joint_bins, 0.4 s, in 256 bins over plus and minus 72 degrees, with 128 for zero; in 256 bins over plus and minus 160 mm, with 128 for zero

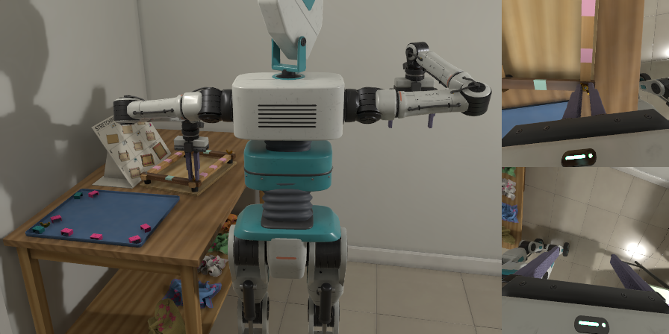R joints 51 94 -28 119 -76 108 -151, 310 -429 1077, 0 0 -100, 0 -100 0, 128. L joints 57 80 -77 115 76 -75 29, 359 389 837, 0 0 -100, -12 -99 0, 17. Torso joints 392. Base. Camera -1459 -46 1623, 92 10 -38, 10 -99 -3

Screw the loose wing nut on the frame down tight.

128 128 128 128 128 128 128 255 127 128 129 128 128 129 50 22 128 128 128 128
